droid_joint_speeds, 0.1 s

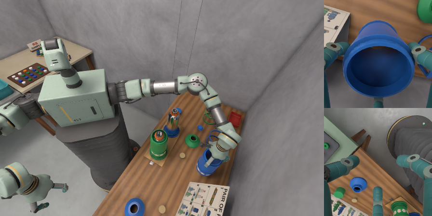R joints 101 39 -92 123 -115 109 77, 400 -149 296, 0 0 -100, -88 48 0, 68, tips 0 -42 147, 36 21 147, -36 21 147. L joints -42 112 15 76 -88 79 149, 416 620 224, 0 0 -100, -100 1 0, 98, tips 0 58 147, 49 -27 147, -49 -27 146. Torso joints 427. Base. Camera 623 235 1025, -60 20 -78, 27 96 4

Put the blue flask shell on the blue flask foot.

[0.00, -0.01, 0.00, -0.01, 0.00, 0.00, 0.00, 0.52, 0.000, 0.000, 0.000, 0.000, 0.000, 0.000, 0.000, 0.000, 0.000, 0.54, -0.04, -0.02, 0.74, -0.39, 0.30, -0.06, 0.42, 0.000, 0.000, 0.000, 0.000, 0.000, 0.000, 0.000, 0.000, 0.000, -0.001, 0.000, 0.000, 0.00]
